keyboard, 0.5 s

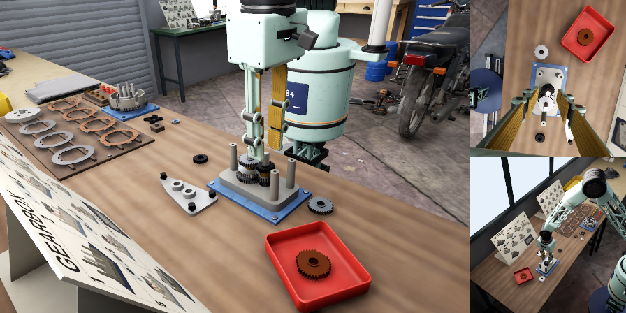R 52 297 559, 0 100 -1, -69 0 -72, 47. Base. Camera 1245, -2 50 86, 100 3 0

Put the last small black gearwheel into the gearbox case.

> a62 r19 w58
